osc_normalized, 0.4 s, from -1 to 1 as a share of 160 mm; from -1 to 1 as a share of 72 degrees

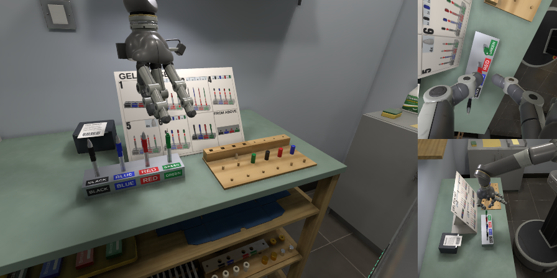R 652 -13 209, -8 1 -100, -100 1 8, 14, tips 0 -20 176, 30 125 157, 0 17 178, -30 125 157. Camera 169 194 389, 69 -56 -46, -61 -79 3

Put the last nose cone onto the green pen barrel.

[-0.068, -0.222, -0.043, 0.011, -0.003, 0.471, 0.82, 0.000, 0.000, 0.000, 0.000, 0.000, 0.000, 0.000, 0.000, 0.000, 0.000, 0.000, 0.000]
